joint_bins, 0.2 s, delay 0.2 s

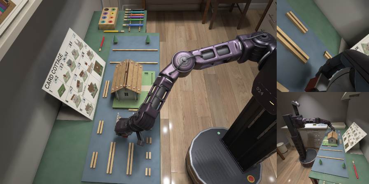R joints 87 15 -114 54 61 -67 79, 664 -153 61, -8 -15 -99, 87 -49 0, 19, tips 13 22 104, 20 54 106, 6 54 105, -8 34 48, -18 34 43. Torso joints 692. Base. Camera 709 240 877, -18 -58 -80, -93 36 -5

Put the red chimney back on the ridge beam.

146 152 122 159 133 139 107 14 128 128 128 128 128 128 128 128 128 128 128 128 128 128 128 128 128 128 128
